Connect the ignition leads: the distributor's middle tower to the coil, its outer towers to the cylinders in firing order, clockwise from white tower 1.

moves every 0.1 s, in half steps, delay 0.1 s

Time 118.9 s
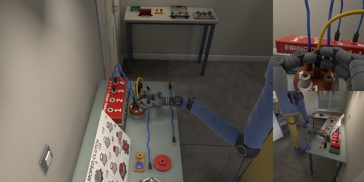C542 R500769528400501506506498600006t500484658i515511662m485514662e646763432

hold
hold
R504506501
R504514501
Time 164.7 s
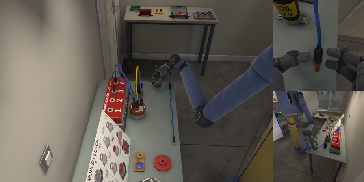C542 R534790599452587513503486599031t500472658i515526660m485526660e600752474

R491512502
hold
hold
hold
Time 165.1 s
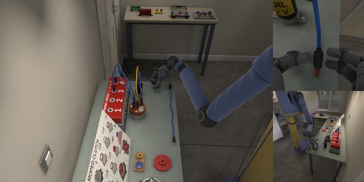C542 R533793599452587513503486599031t500472658i515526660m485526660e603753475

hold
R501498498502502501500
Rt500504500i500495500m500496500
Rt500505500m500495500
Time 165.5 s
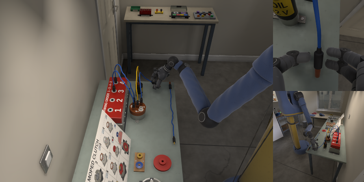C542 R532793599453587514504486599030t500473658i515525660m485526660e605754475

Ri500495500m500495500
Rt500503500i500495500m500495500
Rt500502500i500495500m500495500
Rt500503500i500495500m500495500
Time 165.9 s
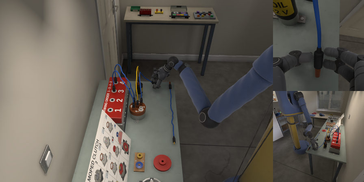C542 R532793599452587514504486599019t500477659i515519660m485520660e605754475

Rt500499500i500495500m500499500
Ri500495500
Rt500504498i500497498m500496498
Rt500514492i500491494m500488494
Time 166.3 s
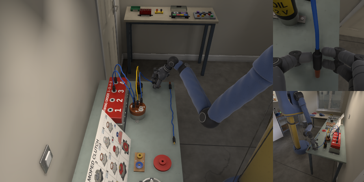C542 R532793599452587514504486599017t500477659i515515661m485518660e605754475

Rt500518490i500489492m500486492
Rm500487493
Rt500514493i500488494m500487493
Rt500513495i500488495m500487494
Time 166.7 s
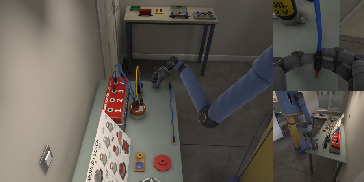C542 R532793599452587514504486599009t500483655i515513658m485515659e605754475

Rm500487494
Rm500487494
hold
R500494500
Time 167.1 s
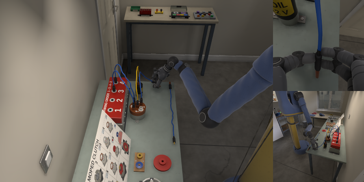C542 R532793599452587514504486599007t500484656i515513659m485515659e605754475

R502480501
R503466495499500502500
R507460475500504506500
R508460446502508509500t500513494i500487494m500486492
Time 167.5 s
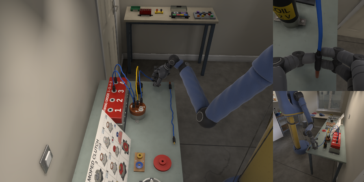C542 R533787597450586515505486599007t500484656i515513659m485515659e598751470

R515462415503514513500t500515492i500486492m500484491
R517466391503516519500t500517491i500484491m500482490
R516470380502518523500t500518490i500483490m500481489e514498357
R509476380500518525500t500519490i500482490m500480489e533496360
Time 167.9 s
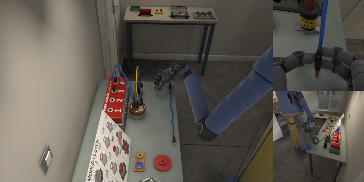C542 R536780575442578523519485597006t500484656i515512659m485514659e595749441

R505484379497518526500e547494355
R499486382497518526500e557488348
R493488380499520529500e564476339
R487486385500522531500e558458338
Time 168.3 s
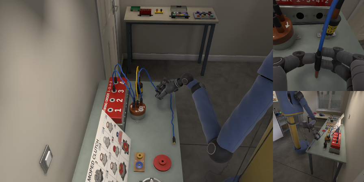C542 R534776548432566532536492593006t500484656i515512659m485514660e605745407

R484488390500524529500e540434337
R479488395503526528500i500482489m500480487e522412342
R473486402506528524500e537412355
R468484404509530519500e561422372
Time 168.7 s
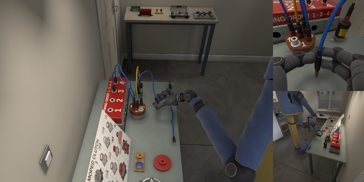C542 R529773526427551546553500585006t500484656i515512659m485513660e613729373

R465482406512532518500e551416385
R456476403515536514500e534410395
R441470403517538513500e504398410
R425464418518534509500e464400434
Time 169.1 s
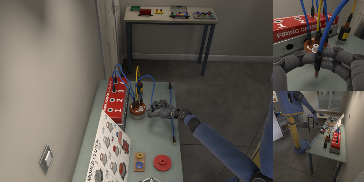C542 R519767506436537568573500569006t500484656i515512659m485513660e621710351

R407456438519528505500e438416463
R395452468515520504500e425444492
R391450496512514503500t500517491i500483490m500481487e427476518
R394450517510510503500t500514494i500485492m500483489e427496534
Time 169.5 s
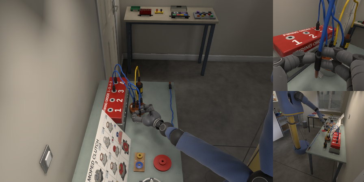C542 R496758498448526581583495555006t500484656i515512659m485513660e607697348

R397454530505506503500t500512495i500487493m500485490
R399460545503502503500t500513494i500486492m500484490
R404468557501502502500
R412478574t500516492i500484491m500482489e410506571
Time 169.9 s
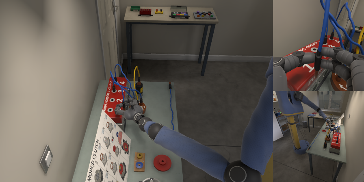C542 R473749508451522584586494551006t500484657i515512659m485513660e589697359

R426490584499496502500t500518490i500483490m500481487e419512578
R448496585500492500500t500519489i500482489m500480486
R467498576500492500500
R482498559500492500500t500521487i500481489m500481489
